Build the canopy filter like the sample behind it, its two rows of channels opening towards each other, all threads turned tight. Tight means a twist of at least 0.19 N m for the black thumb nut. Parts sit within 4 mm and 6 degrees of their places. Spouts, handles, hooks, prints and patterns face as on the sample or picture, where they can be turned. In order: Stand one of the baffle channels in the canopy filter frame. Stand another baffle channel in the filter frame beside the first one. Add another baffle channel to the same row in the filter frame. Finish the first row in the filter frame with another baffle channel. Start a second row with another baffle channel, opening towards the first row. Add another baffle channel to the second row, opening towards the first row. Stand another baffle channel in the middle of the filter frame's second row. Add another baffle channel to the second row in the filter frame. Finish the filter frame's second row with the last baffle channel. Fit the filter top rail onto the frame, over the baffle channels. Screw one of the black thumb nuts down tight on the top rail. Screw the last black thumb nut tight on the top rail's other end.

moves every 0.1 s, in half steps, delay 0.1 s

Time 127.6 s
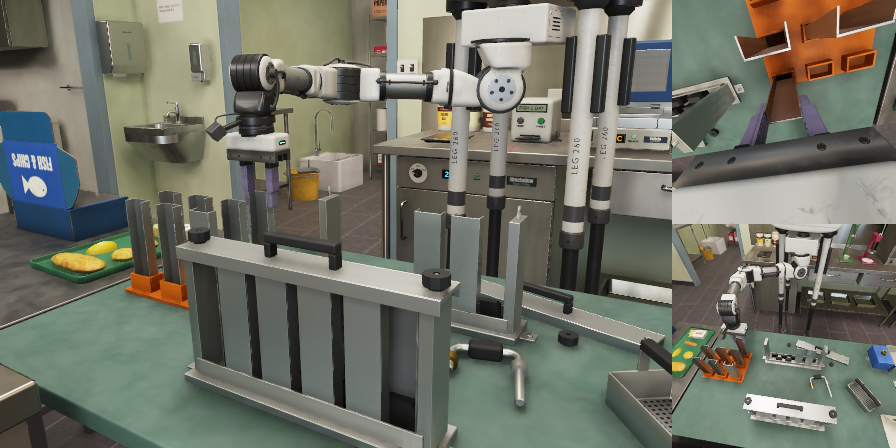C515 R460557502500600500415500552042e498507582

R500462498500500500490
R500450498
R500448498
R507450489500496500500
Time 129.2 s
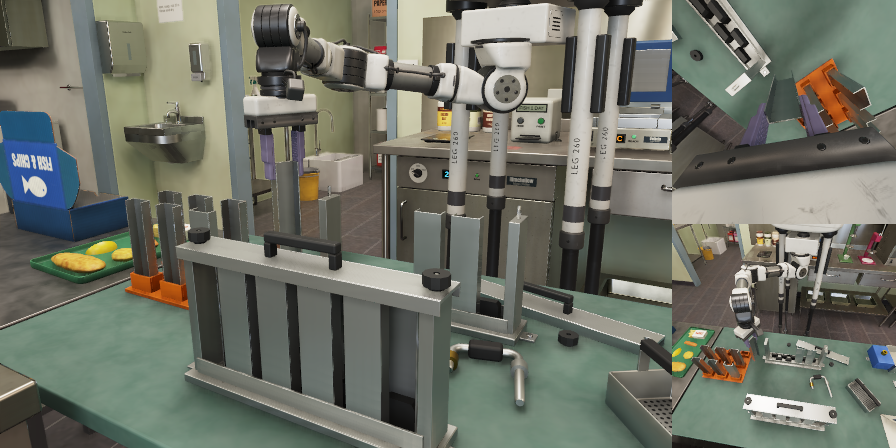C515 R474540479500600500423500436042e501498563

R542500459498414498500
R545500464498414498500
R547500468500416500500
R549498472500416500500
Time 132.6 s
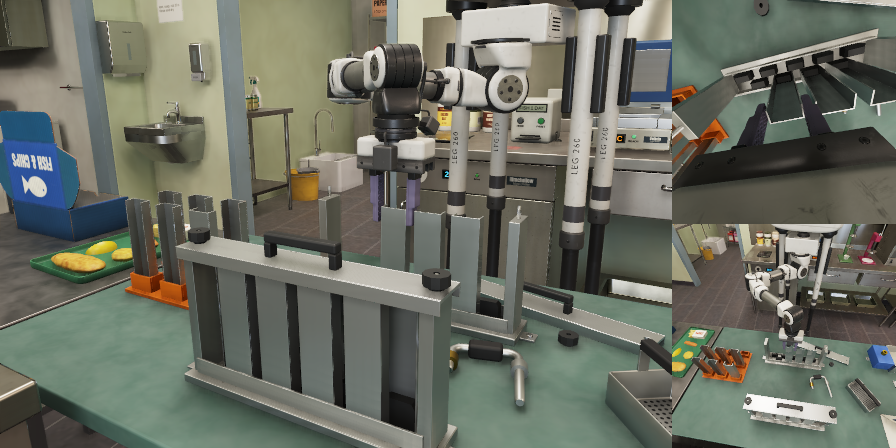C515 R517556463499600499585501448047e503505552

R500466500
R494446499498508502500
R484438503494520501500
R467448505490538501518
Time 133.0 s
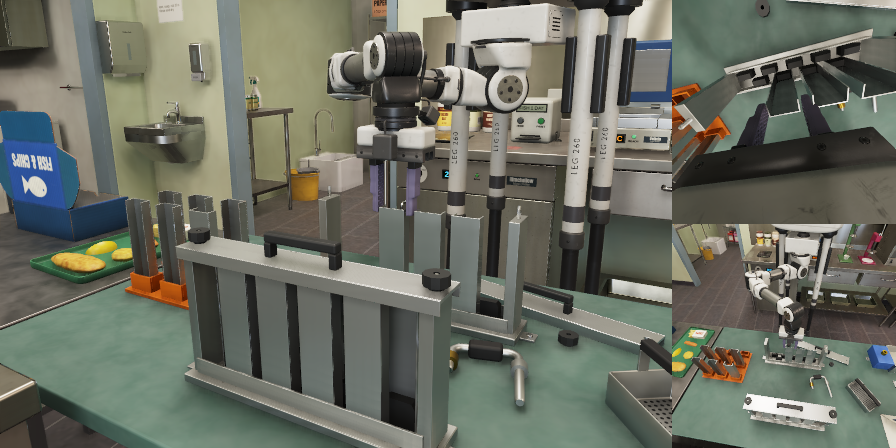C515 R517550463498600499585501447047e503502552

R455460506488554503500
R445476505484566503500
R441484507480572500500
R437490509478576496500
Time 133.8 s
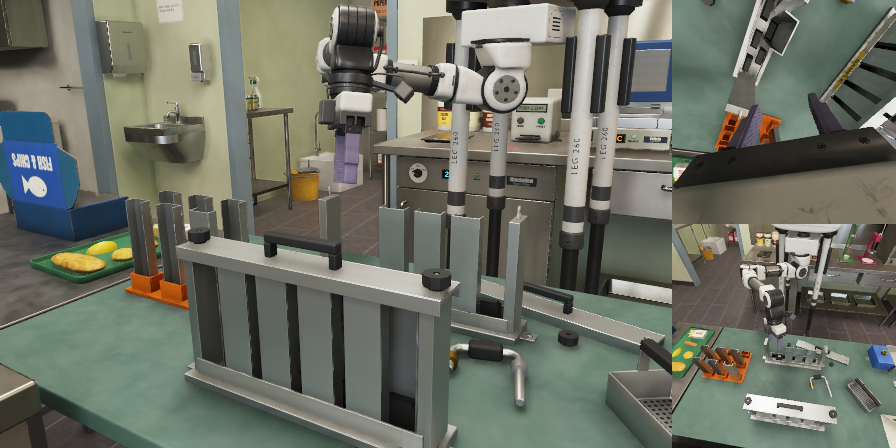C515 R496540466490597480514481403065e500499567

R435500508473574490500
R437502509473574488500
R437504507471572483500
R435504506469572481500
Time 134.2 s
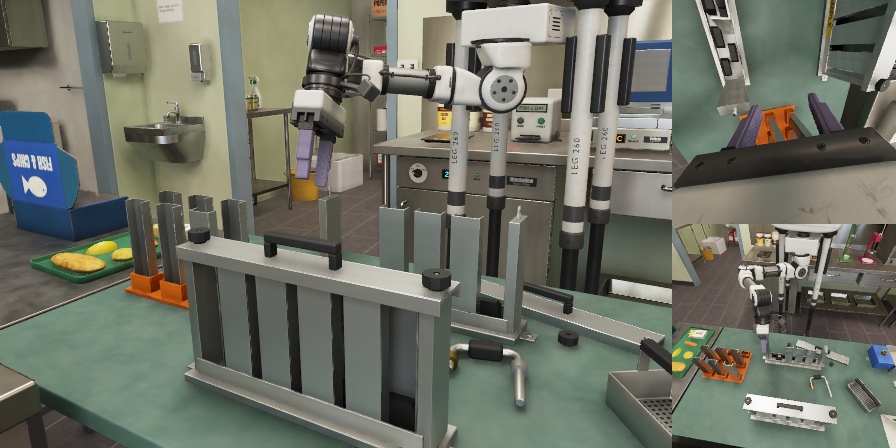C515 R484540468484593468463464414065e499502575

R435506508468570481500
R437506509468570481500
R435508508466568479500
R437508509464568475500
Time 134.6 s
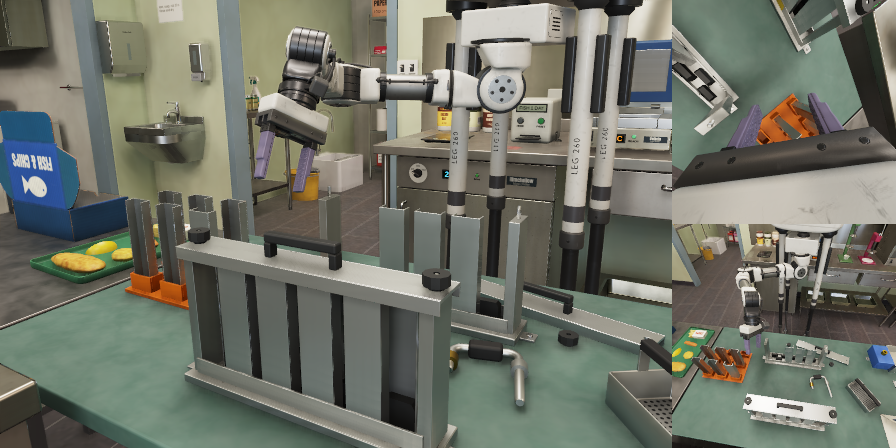C515 R471541470477588457424457452065e498508582

R435508508462566473500
R437506509460562470500e504552524
R437508509459560468500e506558523
R439508507459556466500e507554517
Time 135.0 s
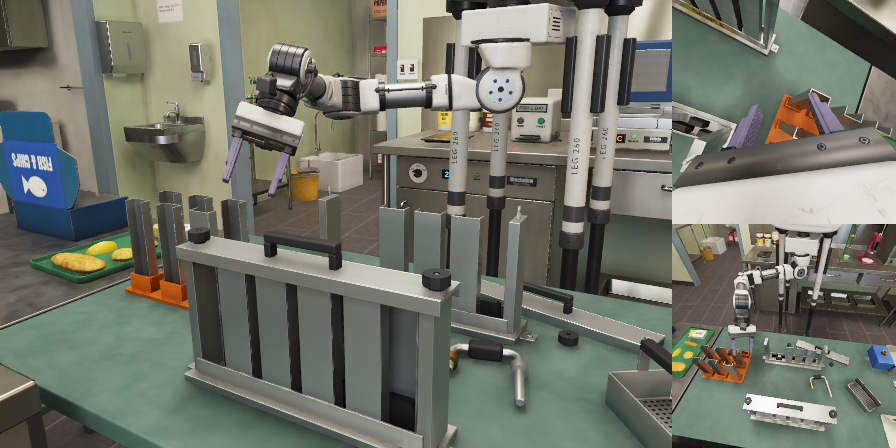C515 R458543472471580447406467502065e499517587

R441508507463554469500e509552513
R451506506468546475500e507540509
R463506505475536482500
R478502504483522488500
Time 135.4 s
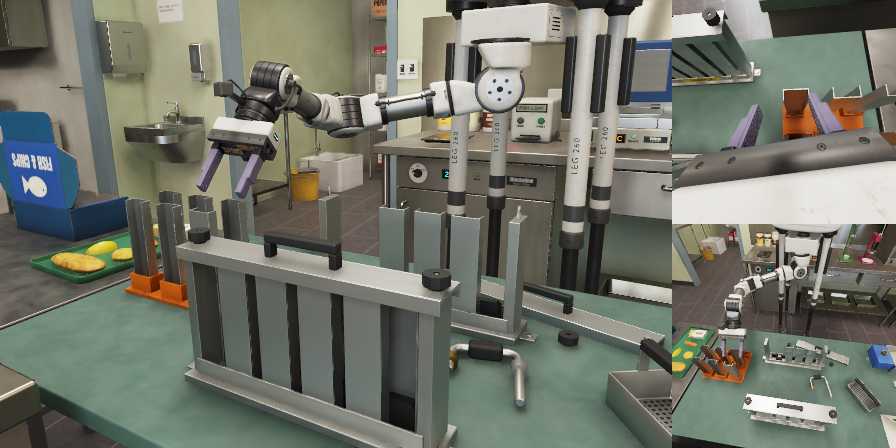C515 R446544473466571439410493543065e500527589

R490500501
hold
hold
hold
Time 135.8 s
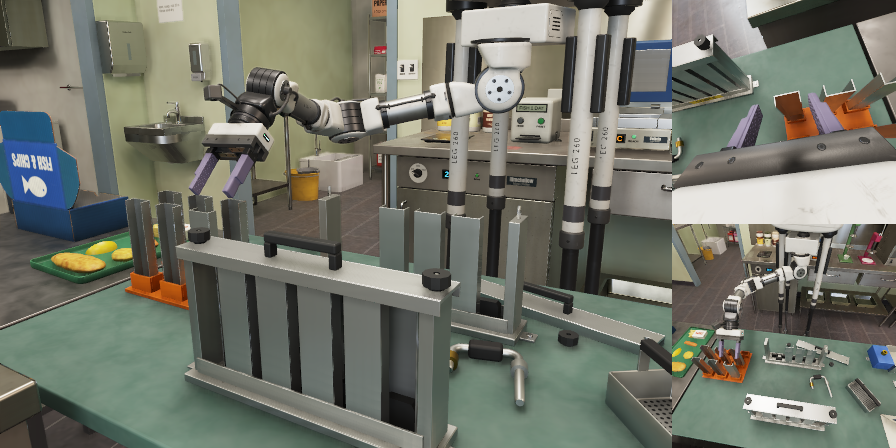C515 R443544474463568437414501551065e501529590

R495514494
R491528487
R488540481
R488540479
R488538481
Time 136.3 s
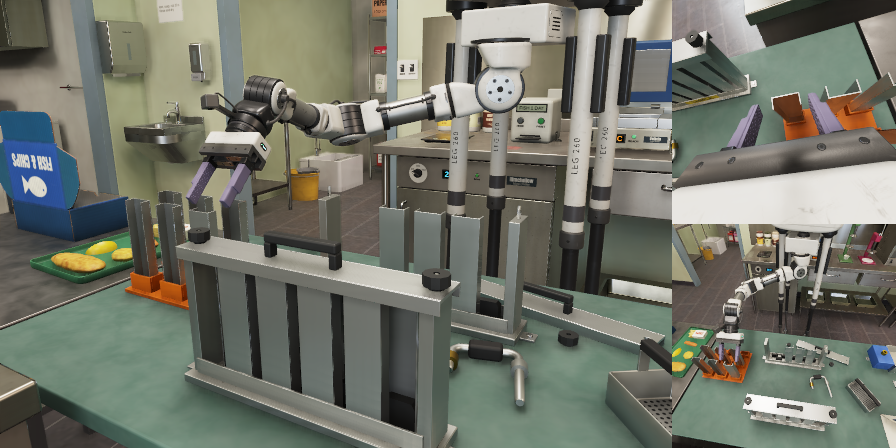C515 R442549472463568437414501551065e501531588

R489534483
R493522489
hold
hold
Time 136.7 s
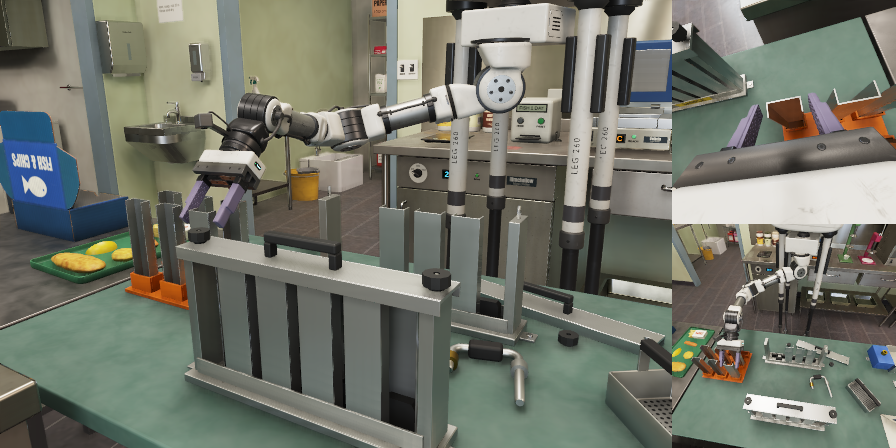C515 R439556468463568437414501551065e501533584

R500498502500500500460
R500500500500500500460
R500500500500500500460
R500500500500500500460
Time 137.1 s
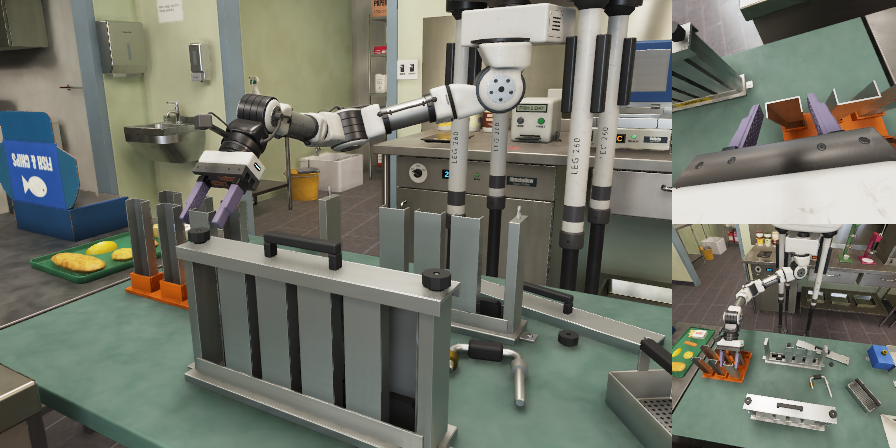C515 R439556468463568437414501551055e501533584

R500500500500500500460
R500500500500500500490
R500496500500500500490
R498482500500500500490
R498464500
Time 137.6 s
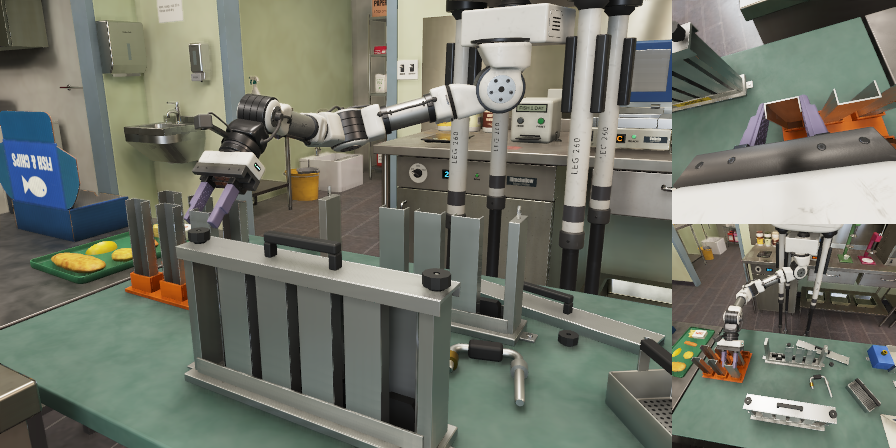C515 R439556468463568437414501551042e501533584

R500452500
R504448498
R514450499
R532452499
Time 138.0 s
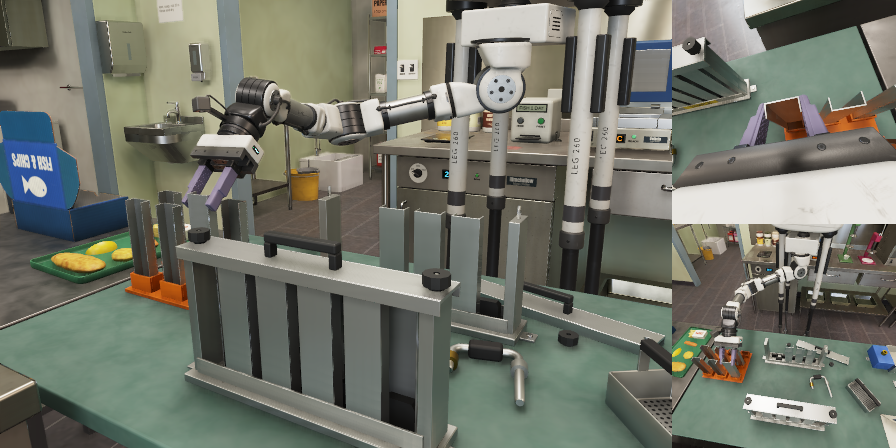C515 R439547468463568437414501551042e500529584

R560460497
R587466495
R603482495
R611494496
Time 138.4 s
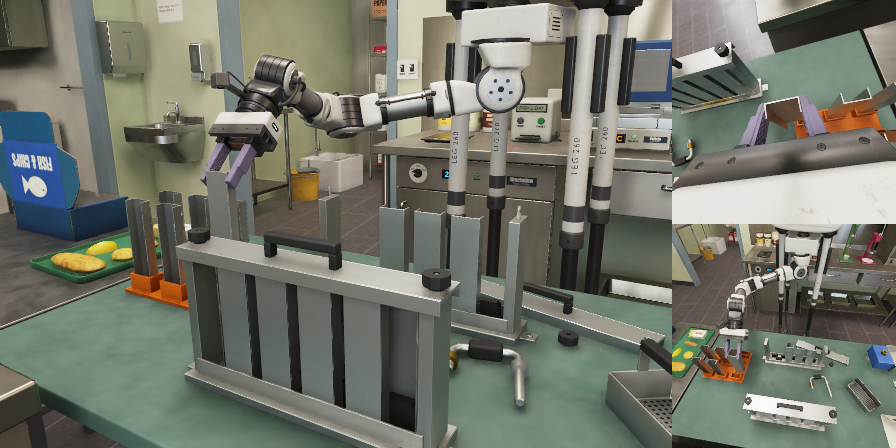C515 R450539468463568437414501551042e500526586

R615502494500498498500
R615502494
R615500494
R615502496
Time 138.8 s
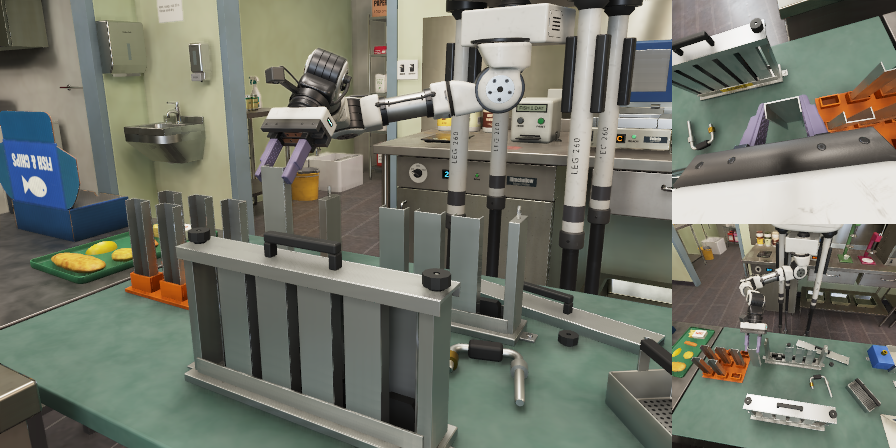C515 R473538466463568437414501551042e500527589

R612510502
R604518509
R585522515
R563522515
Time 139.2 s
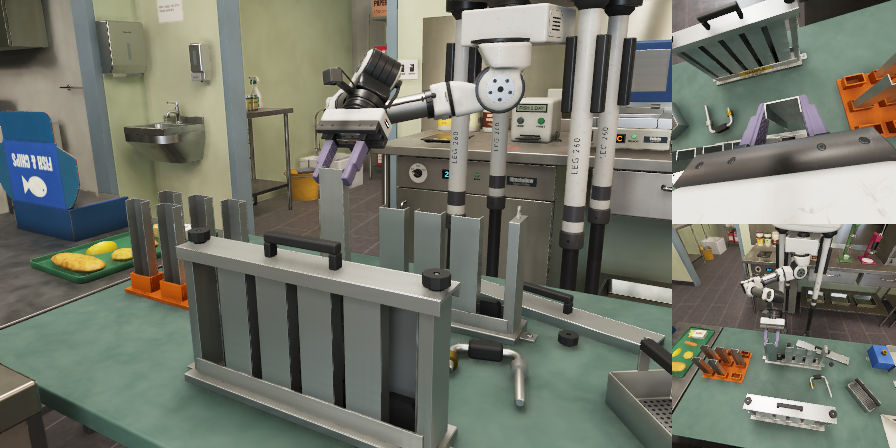C515 R495540466464568437414501551042e500528587

R533516511
hold
hold
hold
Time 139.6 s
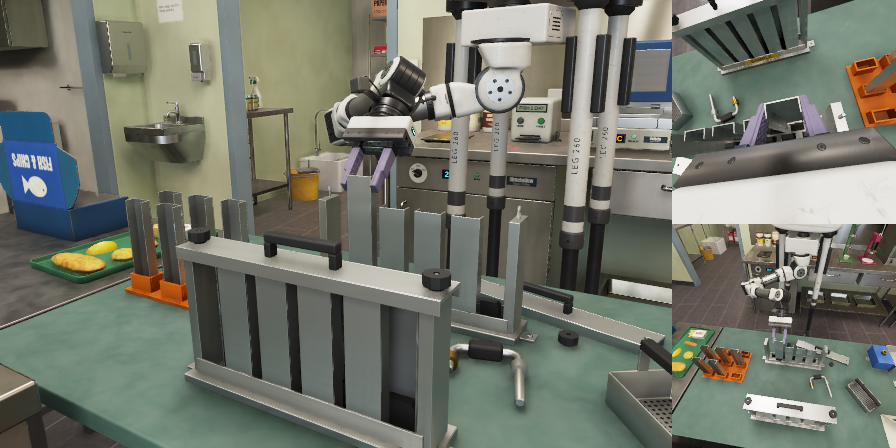C515 R504543468464568437414501551042e501531588

hold
R500516504500502502500
R501532510
R501544508498502500500
R500544504
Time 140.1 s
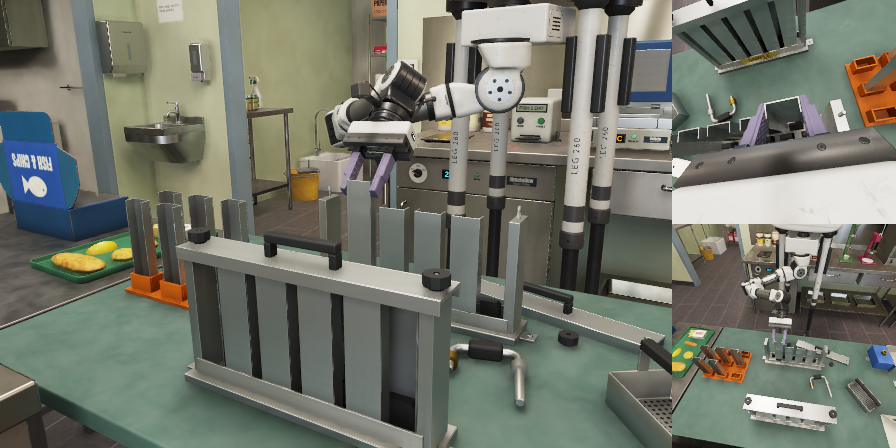C515 R504547469463568437414500551042e501532589

R500540500
R500534500
R500520498
hold
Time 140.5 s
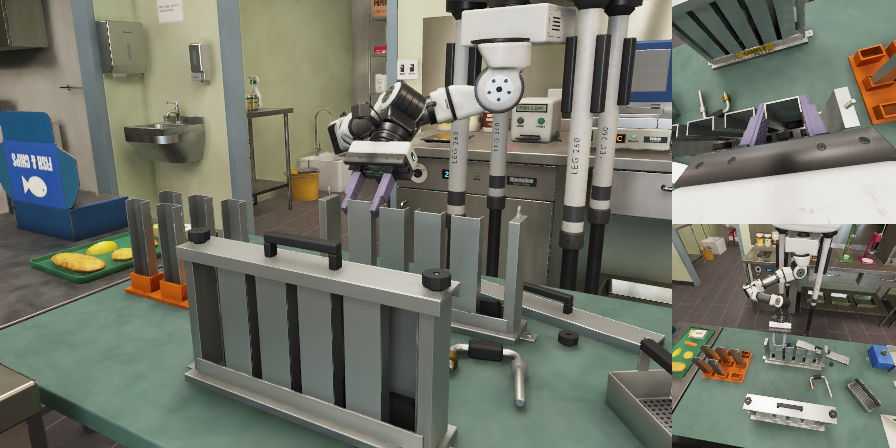C515 R504555470463568437414501552042e503538591

hold
R500502500500500500510
R500502500500500500505
hold
hold
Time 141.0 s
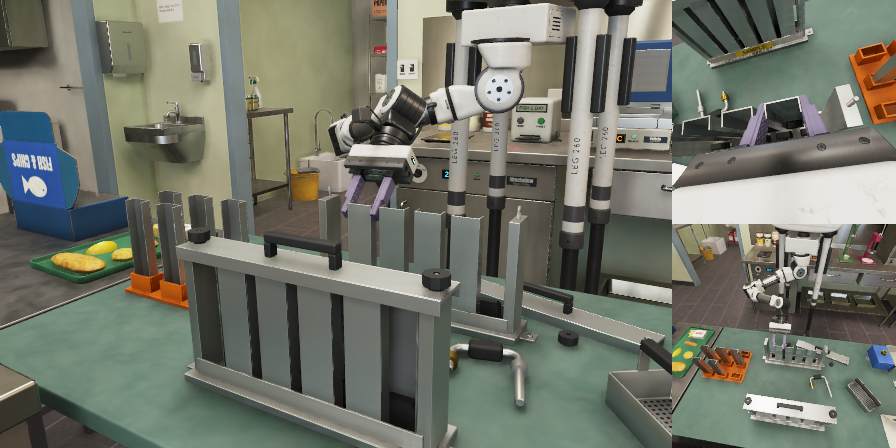C515 R504555470462568437414501552042e503538591

hold
hold
R502496502
R507482511
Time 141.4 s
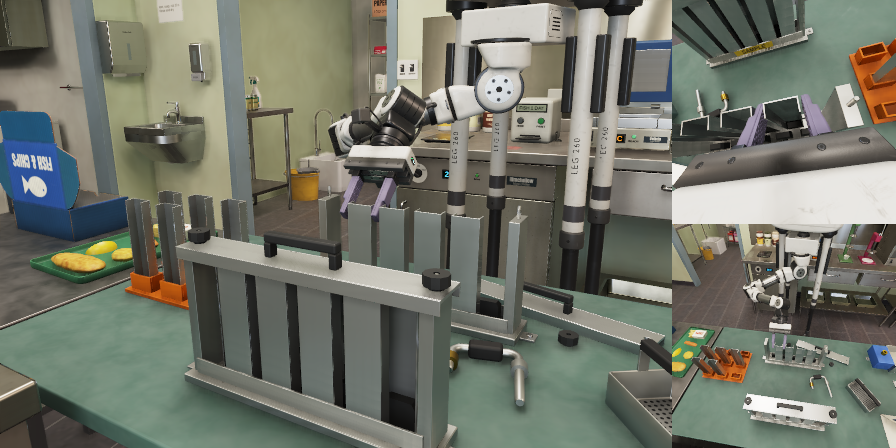C515 R504556470463568437415501552047e503538591

R514464523
R518442530
R511430531500500500518
R475436528
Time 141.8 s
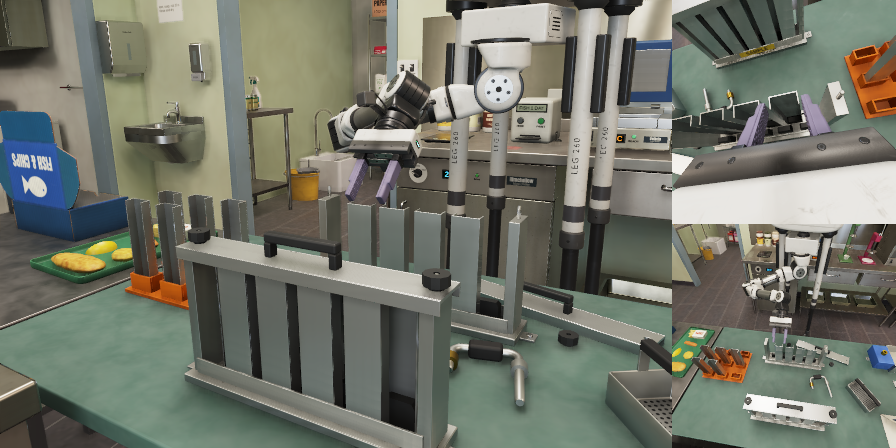C515 R506547474463568437414501552047e503535593

R436456525498500502500
R406478524
R398492523496500502500
R395498525
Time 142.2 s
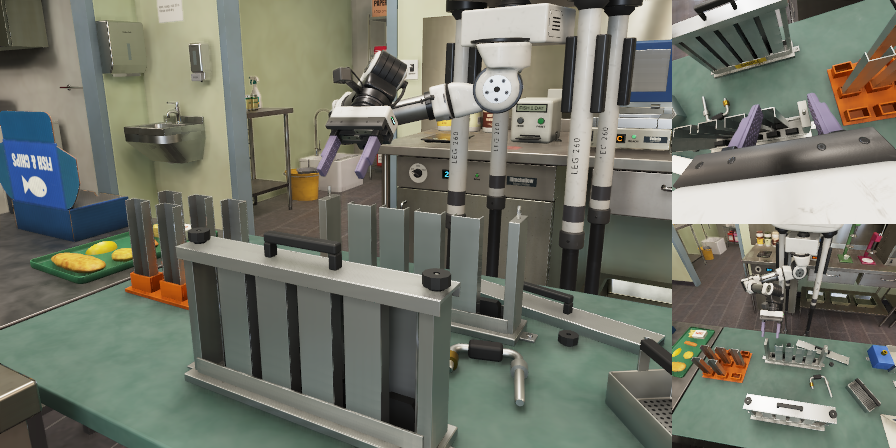C515 R493539479462567436414501552065e503531599

R395502525
R395506525498498502500
R397512525496498502500
R400520523
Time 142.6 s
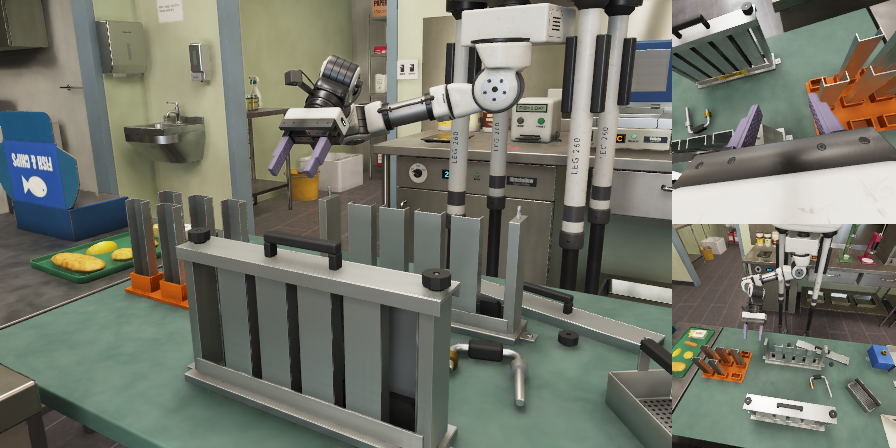C515 R473540485462565434414501551065e505533606

R406524522498500502500
R422522519498500502500
R442518515
R467510509
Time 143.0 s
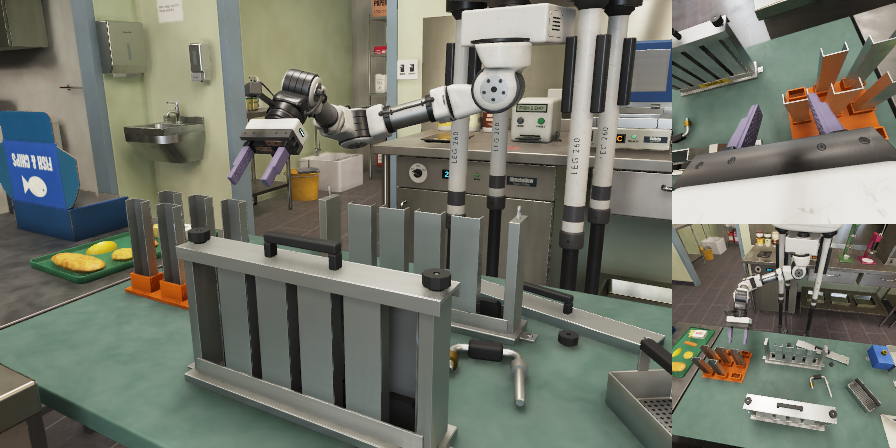C515 R455544489462564433414502551065e506535608

R488504503
hold
hold
hold
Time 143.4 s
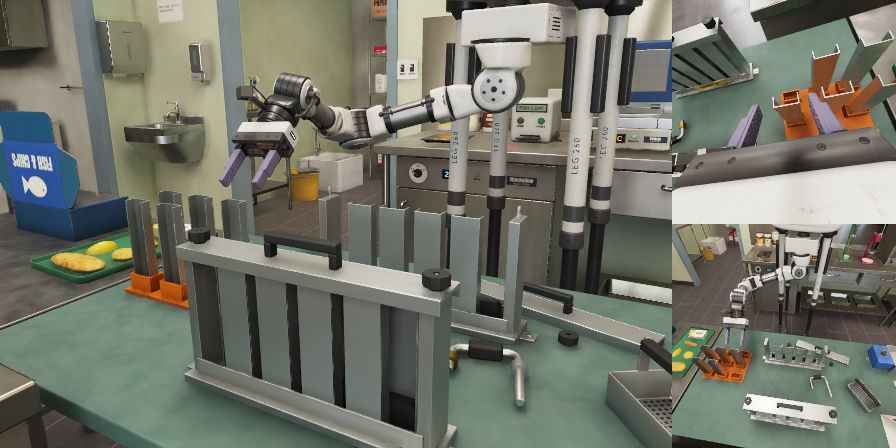C515 R452545490462564433414502551065e507536609

R497512494
R493526485
R490538479
R490538479
R492536481
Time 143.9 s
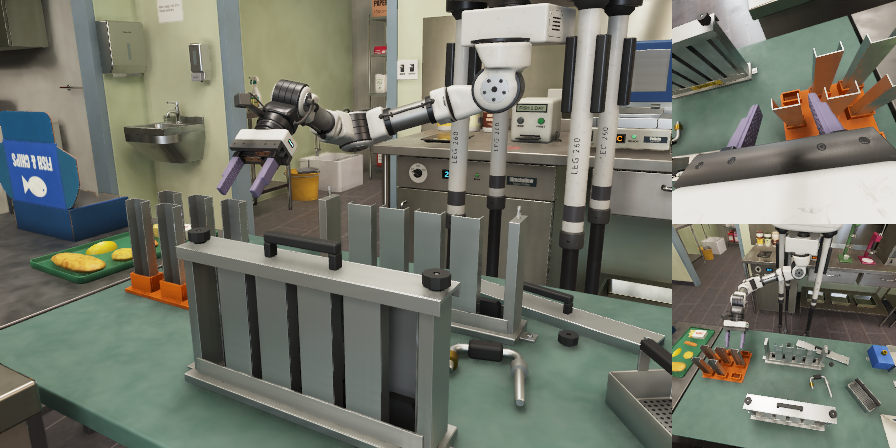C515 R451549488462564433414502551065e507537607

R491532483
R495522490
hold
hold
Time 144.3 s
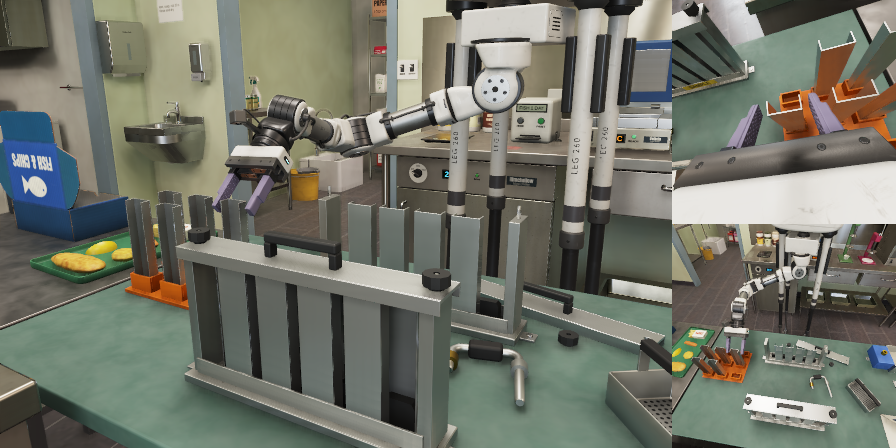C515 R449555484462564433414502551065e507540604

R500498500500500500460
R500498500500500500460
R500500500500500500460
R500500500
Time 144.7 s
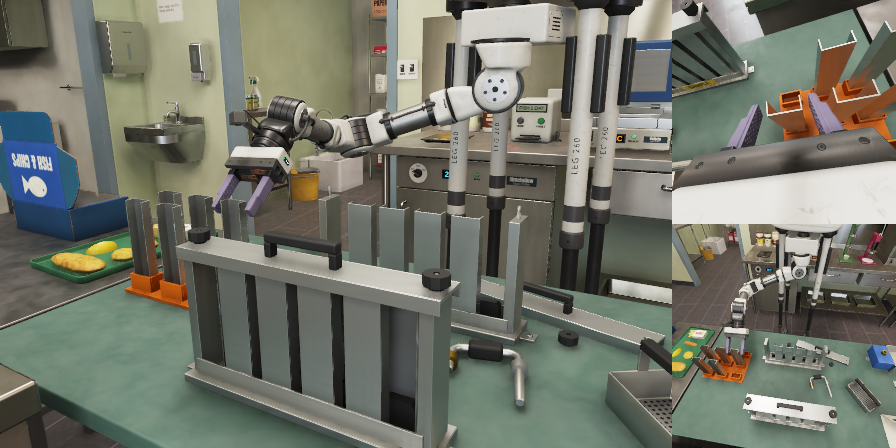C515 R449555484462564433414502551061e507540604

R500500500500500500460
R500500500500500500490
R500496500500500500490
R500480500500500500490
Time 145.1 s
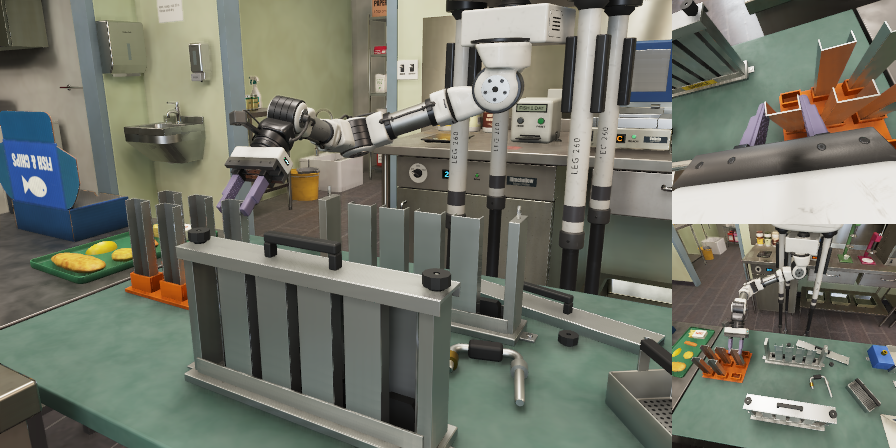C515 R449555484462564433414501551042e507540604

R500462500
R500450500
R504448502
R519448512
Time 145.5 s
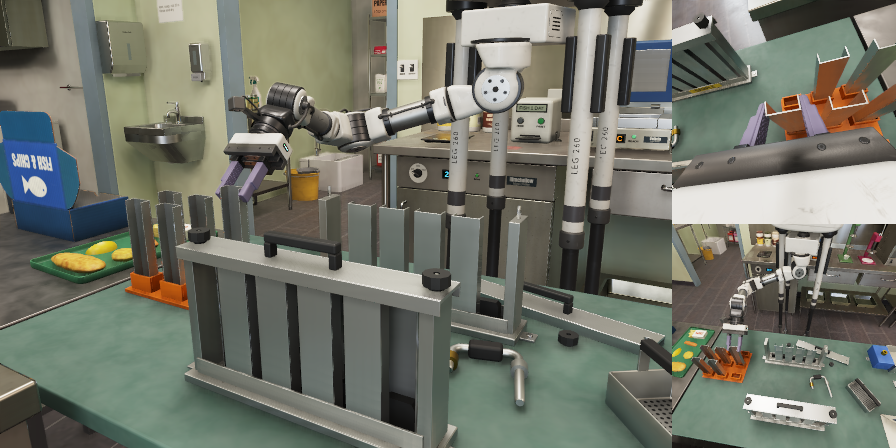C515 R449548484462564433414501551042e505537603

R538454521
R567462536
R591470544e517496554
R606480545e523504560
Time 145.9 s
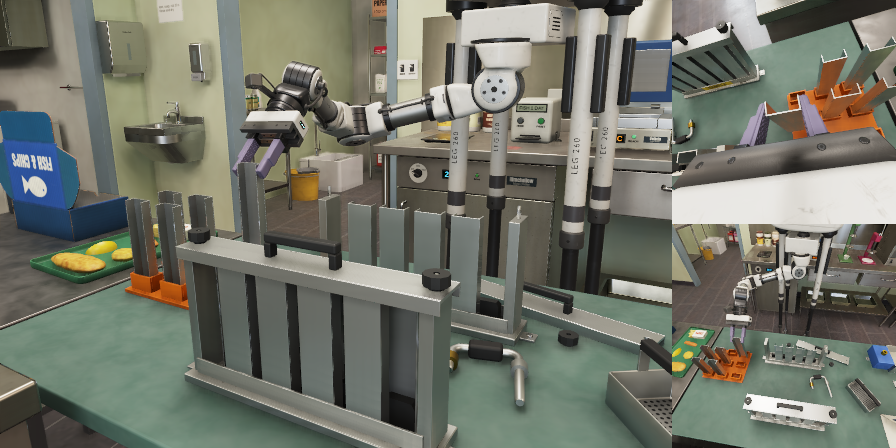C515 R459539489461564433414501551042e506533608

R613490540e522506548
R618498528e519510536
R619500512e510510521
R619502490e495500490
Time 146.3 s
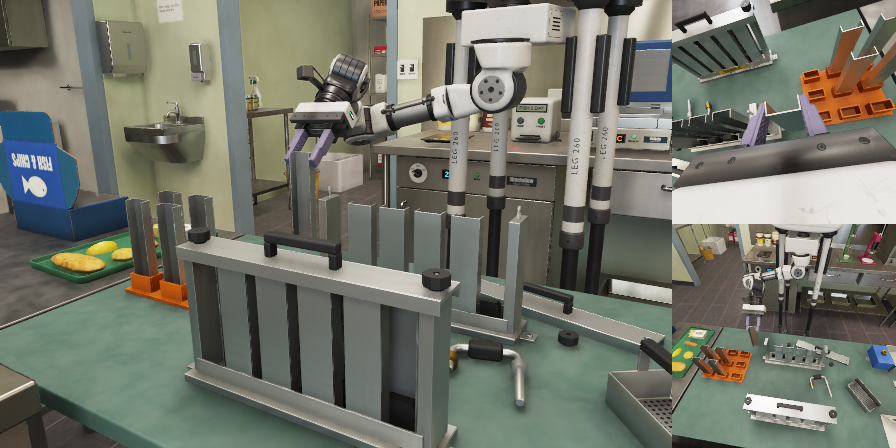C515 R482537496461564433414501551042e510534618

R617504470
R611504449
R604502437
R599502426
